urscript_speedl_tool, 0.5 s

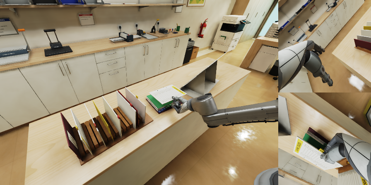R 221 490 559, -48 8 88, 4 100 -7, 0, tips 18 45 133, 18 58 135, 7 48 68, -11 46 60. L -574 210 158, 0 100 0, 25 0 -97, 104, tips 9 10 133, 25 -112 135, 6 -113 135, -11 -113 131. Base. Head -14 38. Camera 587, 0 62 79, 100 0 0

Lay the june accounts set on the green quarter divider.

speedl(in_tool([-0.004, 0.000, 0.002, 0.00, 0.00, 0.00]), a=5) # right
rq_move(255) # right
set_thumb([0.000, 0.000, 0.000]) # right
set_index([0.000, 0.000, -0.002]) # right
set_middle([0.000, 0.000, 0.000]) # right
set_ring([0.000, 0.000, 0.000]) # right
speedl(in_tool([0.000, 0.000, 0.000, 0.00, 0.00, 0.00]), a=5) # left
rq_move(0) # left
set_thumb([0.000, 0.000, 0.000]) # left
set_index([0.000, 0.000, 0.000]) # left
set_middle([0.000, 0.000, 0.000]) # left
set_ring([0.000, 0.000, 0.000]) # left
set_base([0.000, 0.000, 0.000])
set_head([0.00, 0.00])
